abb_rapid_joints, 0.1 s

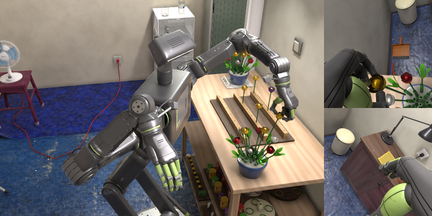R joints 92 113 -33 129 -82 113 -132, 200 -463 432, -1 0 -100, 82 -57 0, 96, tips 15 -12 123, 21 106 124, 4 106 125, -13 107 122, -28 104 102. L joints 126 37 -113 95 112 -63 27, 495 113 340, -23 2 -97, -86 47 21, 15, tips 17 -25 106, 17 -66 108, 6 -43 73, -10 -41 65, -22 -39 59. Torso joints 449. Base. Camera 472 -1177 1149, -31 79 -53, 93 36 -2
T_ROB_R: MoveAbsJ [91.7,112.5,-32.6,128.6,-82.0,112.7,-132.4], vmax, fine, tool0;
T_ROB_R: g_MoveTo 96.0;
T_ROB_R: Set_thumb [15.0,-12.0,123.1];
T_ROB_R: Set_index [21.1,105.7,124.2];
T_ROB_R: Set_middle [4.0,106.3,125.3];
T_ROB_R: Set_ring [-12.5,106.7,121.6];
T_ROB_R: Set_little [-28.1,104.4,102.2];
T_ROB_L: MoveAbsJ [125.5,36.7,-113.5,94.9,111.6,-62.7,26.9], vmax, fine, tool0;
T_ROB_L: g_MoveTo 14.9;
T_ROB_L: Set_thumb [17.0,-24.8,106.5];
T_ROB_L: Set_index [17.3,-66.0,107.8];
T_ROB_L: Set_middle [6.3,-43.3,72.9];
T_ROB_L: Set_ring [-9.9,-40.7,64.5];
T_ROB_L: Set_little [-21.5,-39.3,58.8];
Set_torso [449.0];
Set_base [0.0,0.0,0.0];

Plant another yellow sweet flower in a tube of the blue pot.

T_ROB_R: MoveAbsJ [91.4,112.1,-32.0,128.4,-81.9,113.1,-132.3], vmax, fine, tool0;
T_ROB_R: Set_thumb [14.9,-12.0,123.1];
T_ROB_L: MoveAbsJ [123.2,37.9,-117.0,100.4,107.0,-57.6,31.8], vmax, fine, tool0;
T_ROB_L: g_MoveTo 14.0;
T_ROB_L: Set_thumb [16.8,-24.5,106.1];
T_ROB_L: Set_index [17.4,-64.0,107.5];
T_ROB_L: Set_middle [6.3,-43.4,72.3];
T_ROB_L: Set_little [-21.3,-39.4,59.1];
Set_torso [447.4];
